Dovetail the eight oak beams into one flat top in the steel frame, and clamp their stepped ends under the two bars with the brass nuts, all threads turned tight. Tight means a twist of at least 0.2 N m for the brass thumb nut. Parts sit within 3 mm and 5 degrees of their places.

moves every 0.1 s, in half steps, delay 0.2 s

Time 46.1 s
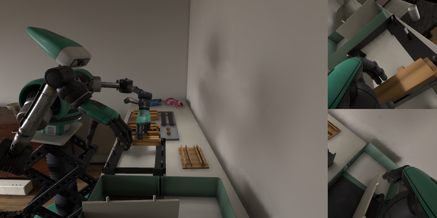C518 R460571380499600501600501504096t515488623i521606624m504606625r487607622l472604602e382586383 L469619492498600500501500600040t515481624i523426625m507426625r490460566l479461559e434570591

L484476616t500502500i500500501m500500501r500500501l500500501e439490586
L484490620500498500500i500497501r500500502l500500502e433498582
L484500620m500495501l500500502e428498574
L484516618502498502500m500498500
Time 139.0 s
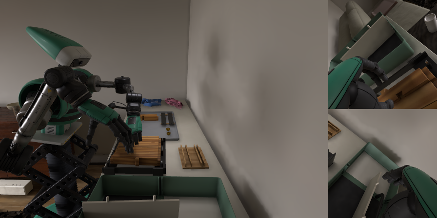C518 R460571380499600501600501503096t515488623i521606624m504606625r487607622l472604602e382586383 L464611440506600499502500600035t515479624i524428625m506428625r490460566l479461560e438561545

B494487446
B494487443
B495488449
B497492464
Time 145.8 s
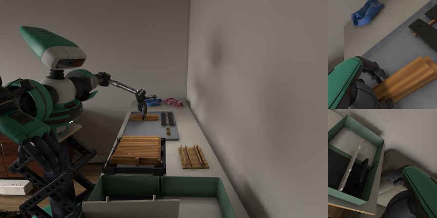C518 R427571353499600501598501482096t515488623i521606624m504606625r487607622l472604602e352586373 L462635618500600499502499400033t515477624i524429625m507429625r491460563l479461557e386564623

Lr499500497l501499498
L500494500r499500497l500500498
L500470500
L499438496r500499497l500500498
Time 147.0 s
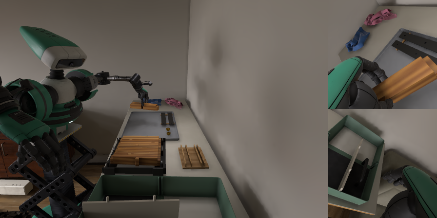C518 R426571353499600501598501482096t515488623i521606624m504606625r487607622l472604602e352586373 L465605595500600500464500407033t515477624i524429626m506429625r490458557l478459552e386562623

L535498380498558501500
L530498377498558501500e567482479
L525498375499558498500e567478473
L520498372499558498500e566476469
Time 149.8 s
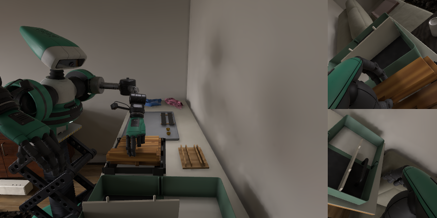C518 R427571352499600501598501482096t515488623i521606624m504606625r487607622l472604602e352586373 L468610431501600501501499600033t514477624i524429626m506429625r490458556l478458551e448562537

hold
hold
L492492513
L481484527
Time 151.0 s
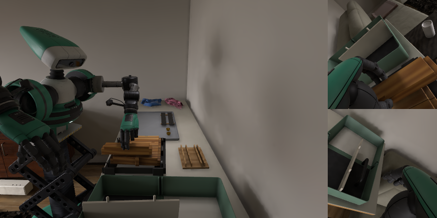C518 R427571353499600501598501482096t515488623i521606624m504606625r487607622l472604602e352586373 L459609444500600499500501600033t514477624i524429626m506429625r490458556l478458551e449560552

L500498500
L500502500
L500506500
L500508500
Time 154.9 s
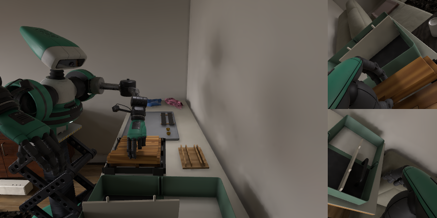C518 R427571353499600501598501482096t515488623i521606624m504606625r487607622l472604602e352586373 L468613432499600499501501600033t515477624i524429626m506429625r490458556l478458551e448564537

L500510500
L501508502
L501508502
L501508502
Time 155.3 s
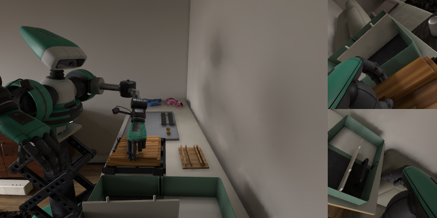C518 R427571353499600501598501482096t515488623i521606624m504606625r487607622l472604602e352586373 L469615432499600499501501600033t515477624i524429626m506429625r490458556l478458551e448565537

L501508502499500503500
L501510502
L501510502
L500508500
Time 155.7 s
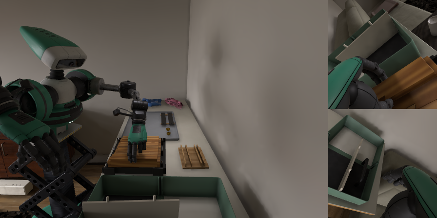C518 R427571353499600501598501482096t515488623i521606624m504606625r487607622l472604602e352586373 L469617432498600499501501600033t515477624i524429626m506429625r490458556l478458551e448566537

L500506500
L498504501
hold
hold
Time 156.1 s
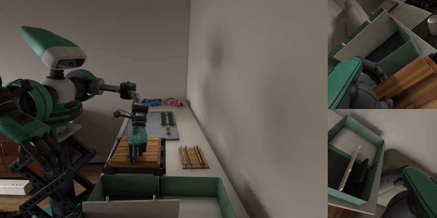C518 R427571353499600501598501482096t515488623i521606624m504606625r487607622l472604602e352586373 L469620432498600499501501600033t515477624i524429626m506429625r490458556l478458551e447568537

L500502500t501484497i499510498m500508498
Lt501493499i499504499m500503499
Lt500501500i500499500m500499500
Lt500501500i500499500m500499500
Lt500502500i500499500m500499500
Lt500503500i500498500m500498500
Lt500504500i500497500
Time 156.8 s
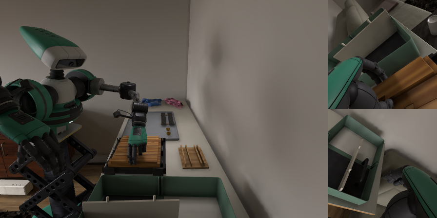C518 R426571353499600501598501482096t515488623i521606624m504606625r487607622l472604602e352586373 L469620432498600499501501600036t515478624i524427626m506427625r490458556l478458551e447568537

Lt500505500
Lt500505500
Lt500505501
hold
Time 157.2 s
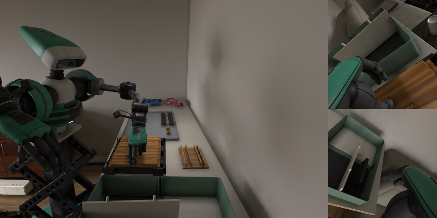C518 R426571353499600501598501482096t515488623i521606624m504606625r487607622l472604602e352586373 L469620432498600499501501600040t515479624i524425626m506425625r490458556l478458551e447568537

hold
L501476508500498500500t500504500
L503454522500494500500
L509450560500486500500t501500500i500499500r500502502l500501501e508466567
L515466600500476500500t500498500m500499500r500502506l501502505e506468605
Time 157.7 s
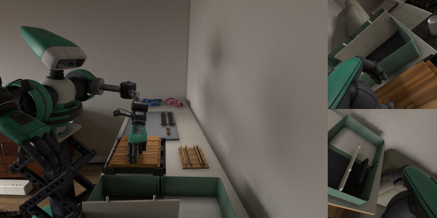C518 R427571353499600501598501482096t515488623i521606624m504606625r487607622l472604602e352586373 L469616433498600499500501600044t515484624i524424626m506425625r490458556l478458551e448567538

L518480624498470501500r500500505l500502504e496476627
L518488629498470501500t500499500r500501504l501502504e485482624
L518494631500470500500i500501500r500500502l500501504e473486622
L518498629501468502500r500500502e465492614
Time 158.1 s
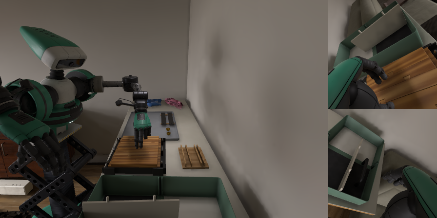C518 R427571353499600501598501482096t515488623i521606624m504606625r487607622l472604602e352586373 L472610454499600498482502598043t515482624i524424626m507424626r490459561l478460555e449561557

L518502629501468502500r500500502e455496611
L519500628500468500500r500500502l501500502e446496603
L520500630500468500500r500500502
L518500631501468502500r500500502
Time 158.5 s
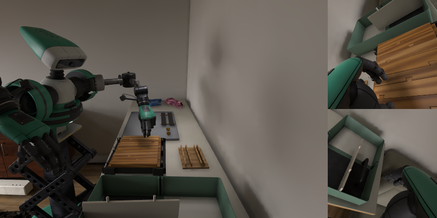C518 R427571353499600501598501482096t515488623i521606624m504606625r487607622l472604602e352586373 L477610481500600497460503592043t515482624i524424626m507424626r490459564l478461558e442559582

L518502631503470501500
L519500628502470499500
L519500628500468500500
L518500629500468500500
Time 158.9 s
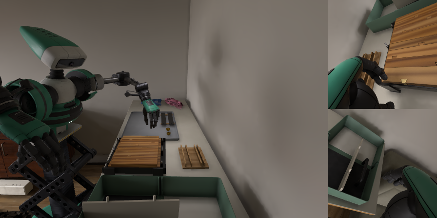C518 R426571353499600501598501482096t515488623i521606624m504606625r487607622l472604602e352586373 L481610508501600497441503580043t515482624i524424626m507424626r490459566l479461560e428560602

L518500629500468500500
L519500628500470500500
L519500628502470499500
L519500628502468499500
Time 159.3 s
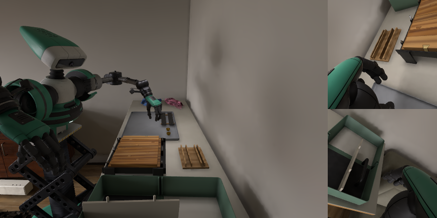C518 R426571353499600501598501482096t515488623i521606624m504606625r487607622l472604602e352586373 L486610535502600496423504564043t515482624i524424626m507424626r490459566l479461560e411561614

L519498626500468500500
L519498626500468500500
L518500629502468499500
L518500629502470499500
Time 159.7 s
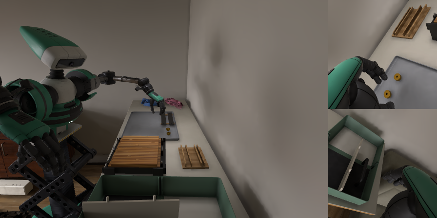C518 R427571353499600501598501482096t515488623i521606624m504606625r487607622l472604602e352586373 L490610562503600497411504545043t515482624i524424626m507424626r490459566l479461560e397561620

L519504626500470500500e470506505
Re504502499 L518512624500468500500e480510504
L519530620502470499500
L518546612501472497500
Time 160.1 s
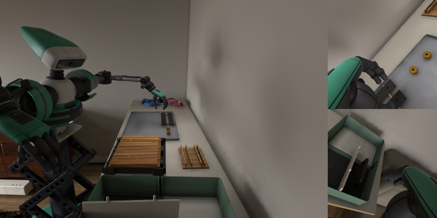C518 R426571353499600501598501482096t515488623i521606624m504606625r487607622l472604602e352586373 L494611589504600498403504524043t515482624i524424626m507424626r490459566l479461560e389561622

L512576599502476499500
L511586582501478497500
L511580562502484499500
L508562544502490499500
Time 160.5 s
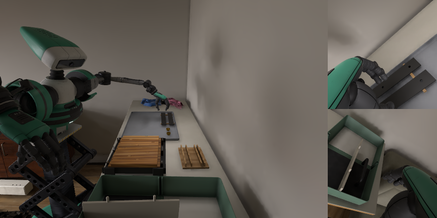C518 R426571353499600501598501482096t515488623i521606624m504606625r487607622l472604602e352587373 L498622612505600499400505505043t515482624i524425626m507424626r490459566l479461560e388562623

L505532523501494497500
L500512506
L500500500
hold
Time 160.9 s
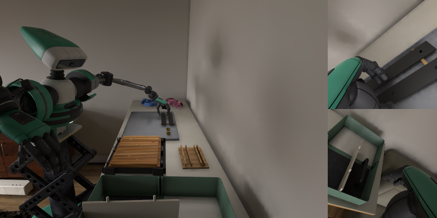C518 R427571353499600501598501482096t515488623i521606624m504606625r487607622l472604602e352587373 L500633620505600500400505498043t515482624i524425626m507424626r490459566l479461560e391563622

L500502500
L498522501
L496540501
L498544501
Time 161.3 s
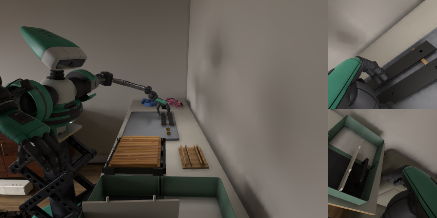C518 R427571353499600501598501482096t515488623i521606624m504606625r487607622l472604602e352587373 L500634620506600500400506498043t515482624i524425626m507424626r490459566l479461560e391563622

L500534500
L500520500
hold
L498500501501500502500
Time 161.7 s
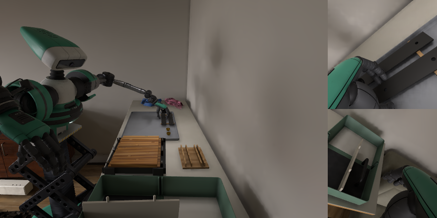C518 R427571353499600501598501482096t515488623i521606624m504606625r487607622l472604602e352587373 L499642620506600500400506498043t515482624i524425626m507424625r490459566l479461560e393564621

hold
L500500500
hold
hold
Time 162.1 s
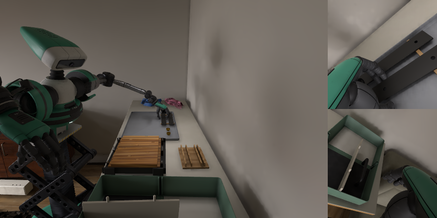C518 R427571353499600501598501482096t515488623i521606624m504606625r487607622l472604602e352587373 L499642620505600500400505498043t515482624i524424626m507424625r490459566l479461560e394564621

L502500499
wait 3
Lt500495500i500506500m500505500
hold
Li500506500m500505500
Lt500496500i500499500m500499500
Li499504499m500502499
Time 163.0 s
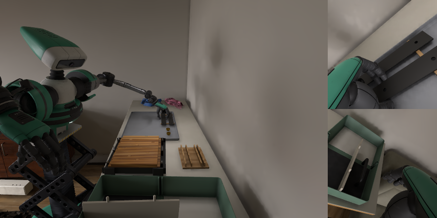C518 R427571353499600501598501482096t515488623i521606624m504606625r487607622l472604602e352587373 L499642620505600500400505498036t515479624i524428626m506428625r490459566l479461560e394564621

Lt501488498i499508498m500506498r500500498l500500498
L500502500t502481495i498513497m499511497r500500497l500500497
Lt502480494l501500497
Lt502479494i499513497m499511497r500500497l501500497
Lr499500497
Ll500500497
Lr500500497
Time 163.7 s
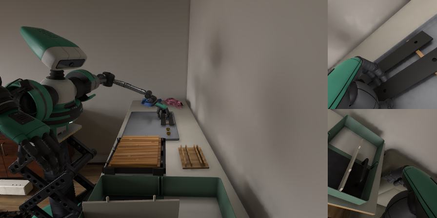C518 R426571353499600501598501482096t515488623i521606624m504606625r487607622l472604602e352587373 L499642620505600500400505498032t515477624i524430625m506430625r491460563l480461557e394564621

hold
L500486500r500499497l500499498
L500458500
L496424487
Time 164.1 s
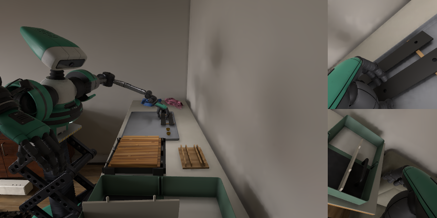C518 R427571353499600501598501482096t515488623i521606624m504606625r487607622l472604602e352587373 L499642620505600500400505498032t515477624i524431625m506430625r490460559l479461554e394564621

L486398462
L477390440i498512497r500499499l500499499
Re501500502 L473392427499502498500e464498505
L468410412e470504503
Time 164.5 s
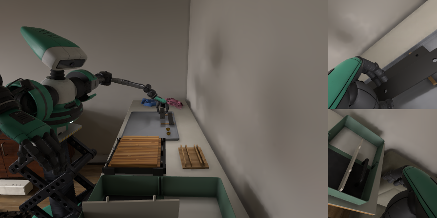C518 R427571353499600501598501482096t515488623i521606624m504606625r487607622l472604602e352587373 L497626615505600500400505497031t515477624i524431625m506430625r490459557l479460552e389562622

L463432396t501478494r499499499l500499499
L459462385500500500500
L461482376502500499500
L468494372
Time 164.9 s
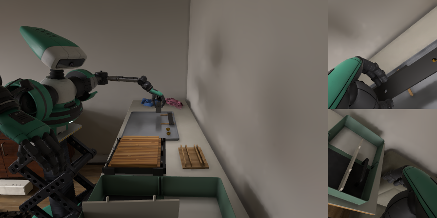C518 R427571353499600501598501482096t515488623i521606624m504606625r487607622l472604602e352587373 L490610596506600500400506498031t515477624i524431625m506431625r490458556l478459551e382562623

L477498369500502500500
L486498368
L490498369499502498500
L493498370
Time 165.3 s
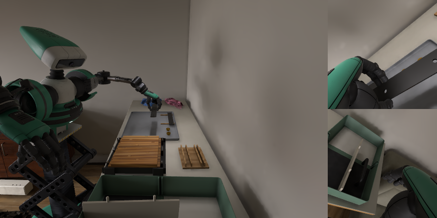C518 R427571353499600501598501482096t515488623i521606624m504606625r487607622l472604602e352587373 L484609569507600501400507499031t514477624i524431625m506430625r489457556l478458551e387561623

L492498368e608494457
L488498368e610490449
L482496371502502499500
L471498375502502499500
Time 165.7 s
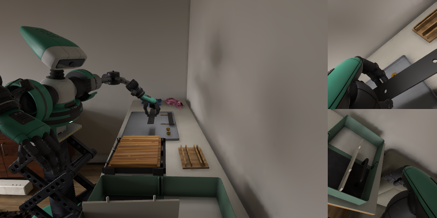C518 R427571353499600501598501482096t515488623i521606624m504606625r487607622l472604602e352587373 L482609541508600501400508499031t514477624i524431625m506430625r489457556l478458551e407561617

L461496376
L449498380499500498500e587494410
L442498382e581492397
L433498389e570494390
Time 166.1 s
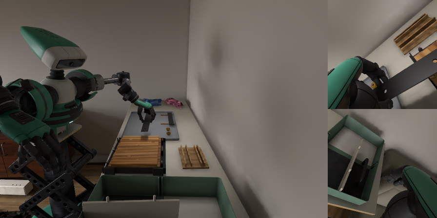C518 R427571353499600501598501482096t515488623i521606624m504606625r487607622l472604602e352587373 L475609515509600502400509500031t514477624i524431625m506430625r489457556l478458551e428560602

L423498394502502499500e561500386
L417498398e550500379
L412504400e538478368
L418514400e522448359
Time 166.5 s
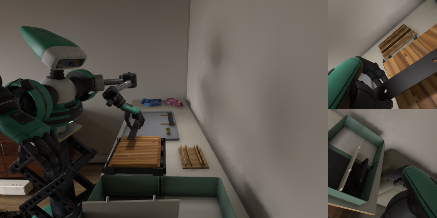C518 R427571353499600501598501482096t515488623i521606624m504606625r487607622l472604602e352586373 L460608492510599503401510500031t514477624i524431625m506430625r489457556l478458551e443559579

L432524398501500497500e506442353
L448532407e498478373
L464530425e493508406
L481524452e495518443
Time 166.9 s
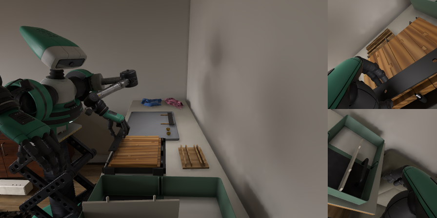C518 R427571353499600501598501482096t515488623i521606624m504606625r487607622l472604602e352587373 L444613471512599504401512500031t514477624i524431625m506430625r489457556l478458551e448551549

L493508479498502501500
L497500497
hold
hold
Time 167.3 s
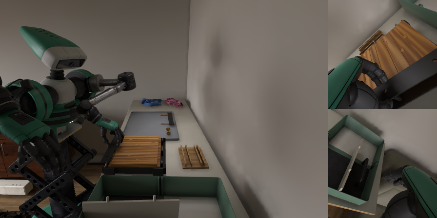C518 R427571353499600501598501482096t515488623i521606624m504606625r487607622l472604602e352587373 L440617462511599503401511501031t514477624i524431625m506430625r489457556l478458551e447553535

hold
hold
L500500500503498497500
L499504498505496494500
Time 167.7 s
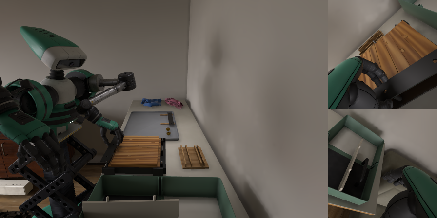C518 R427571353499600501598501482096t515488623i521606624m504606625r487607622l472604602e352587373 L440617462511599503401511501031t514477624i524431625m506430625r489457556l478458551e447553535

L499506496
L499508498
L498508501501500497500
L498506501503500495500
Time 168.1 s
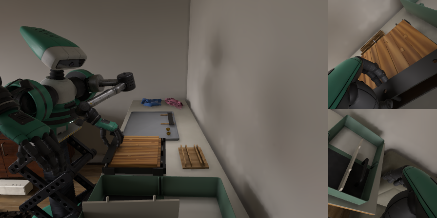C518 R427571353499600501598501482096t515488623i521606624m504606625r487607622l472604602e352587373 L440618462514599505401514499031t514477624i524431625m506430625r489457556l478458551e446553533

L498504501504500492500
L498502501504500492500
L497502499505500490500
L497502499505500490500e494510481
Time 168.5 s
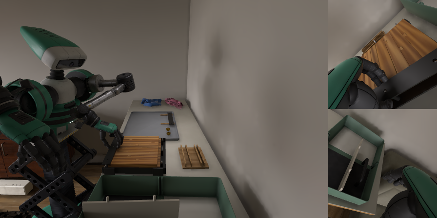C518 R427571353499600501598501482096t515488623i521606624m504606625r487607622l472604602e352587373 L440620462518598507402518500031t514477624i524431625m506430625r489457556l478458551e446554531

hold
hold
L500500500500500500500t503478494r500499500
hold
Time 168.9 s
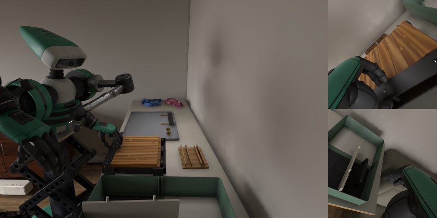C518 R426571353499600501598501482096t515488623i521606624m504606625r487607622l472604602e352586373 L440620462523597510403523500031t514477624i524431625m506430625r489457556l478458551e445555528

Lt502484496i499509498m500507497
Lt501494499i500503499m500503499r500501500
Lt500501500i500499500m500499500r500501500
Lt500501500i500498500
L500500500t500501500i500497500m500498500
Lt500502500i500497500m500497500
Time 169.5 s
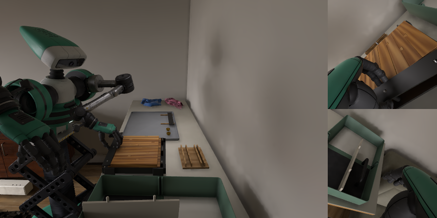C518 R427571353499600501598501482096t515488623i521606624m504606625r487607622l472604602e352587373 L440620462523597510403523500034t514479624i524431625m506430625r490458556l478458551e445555528

Lt500503500i500495500m500495500r500501502l500500503
Lr500502506l500501503
Lr500502506l501502506
Lt501501500r500501503l501501503
